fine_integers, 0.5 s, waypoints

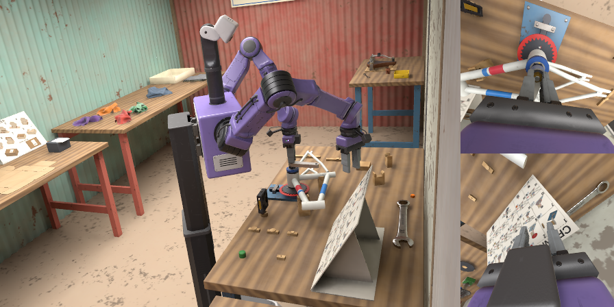R 472 -281 282, 0 0 -100, 90 43 0, 39. L 356 125 179, 1 0 -100, 44 90 0, 16. Base. Camera -73 -1657 933, 8 93 -35, 98 -13 -13
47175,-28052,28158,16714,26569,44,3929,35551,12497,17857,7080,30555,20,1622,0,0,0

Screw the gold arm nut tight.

47152,-28013,28182,16713,26564,36,3929,35488,12552,17834,23486,20795,-4,21,5,0,2
